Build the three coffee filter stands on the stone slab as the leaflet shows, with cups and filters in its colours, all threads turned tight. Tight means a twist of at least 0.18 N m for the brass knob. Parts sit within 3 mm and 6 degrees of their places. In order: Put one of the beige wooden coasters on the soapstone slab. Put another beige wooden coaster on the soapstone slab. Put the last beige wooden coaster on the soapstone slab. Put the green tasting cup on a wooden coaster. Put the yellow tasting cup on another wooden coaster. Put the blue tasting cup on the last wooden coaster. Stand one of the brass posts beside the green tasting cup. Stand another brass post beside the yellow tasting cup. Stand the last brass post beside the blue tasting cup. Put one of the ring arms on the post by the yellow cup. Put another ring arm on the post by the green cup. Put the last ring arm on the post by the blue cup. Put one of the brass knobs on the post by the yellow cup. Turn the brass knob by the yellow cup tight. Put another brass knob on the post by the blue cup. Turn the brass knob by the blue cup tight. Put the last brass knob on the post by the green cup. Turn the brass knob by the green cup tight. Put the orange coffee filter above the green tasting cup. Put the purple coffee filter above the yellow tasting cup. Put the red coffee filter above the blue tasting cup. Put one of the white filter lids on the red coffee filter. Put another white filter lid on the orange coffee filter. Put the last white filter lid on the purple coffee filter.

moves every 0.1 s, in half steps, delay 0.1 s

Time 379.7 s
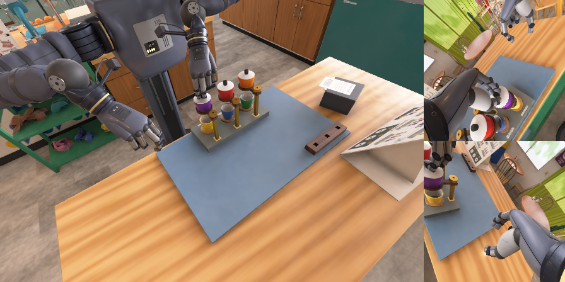C552 R446597333500600500593500462050t515514625i524579626m506579625r490540566l479539560e343557344 L482595378500600493486507599008t515466625i524445626m506443625r490458556l478458551e546531449

Lt500503500i500496500m500496500
Lt500507500i500489500m500492500r500501502l500501501
Li499489499m500491500r500503503l500500503
Lr500501506l500501503
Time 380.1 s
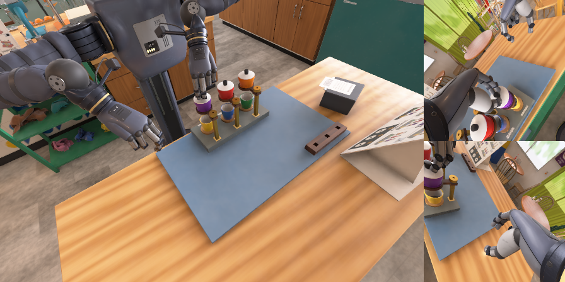C552 R446597333500600500593500462050t515514625i524579626m506579625r490540566l479539560e343557344 L482595378500600493486507599017t516471625i524440626m506439625r490458557l478458551e546531449

Ll501502506
Li500499500r500501503
Lr500500502l500500503
Lr500500502l500500502
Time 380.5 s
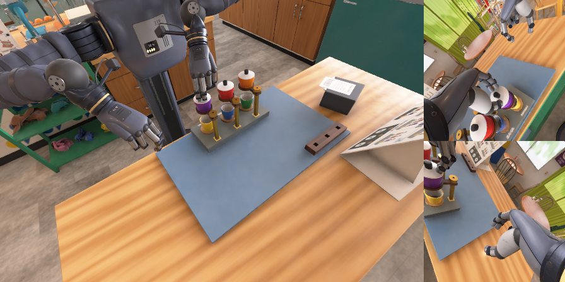C552 R446597333500600500593500462050t515514625i524579626m506579625r490540566l479539560e343557344 L482595378500600493486507599029t515475625i524431625m506432625r490460563l478461558e546531449

Lr500500502
Lr500500502
R500500500 L500486500t500499500r500500502
L500464500e493476513
L513446495t500508500i500492500m500492500e496468525
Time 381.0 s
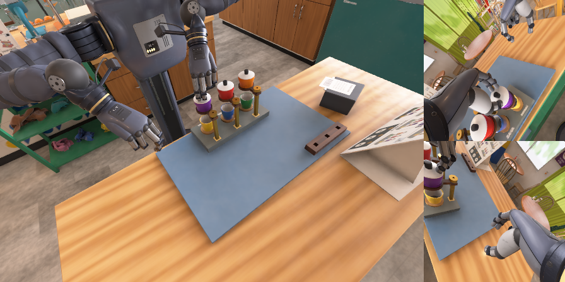C552 R446597333500600500593500462050t515514625i524579626m506579625r490540566l479539560e343557344 L482594378500600493486507599029t515475625i524431625m506432625r490460565l478461559e546530449

L537434484502500499500t499511500i500489500m500489500
L563442469i500491500
L587472458503500501500
L599496451
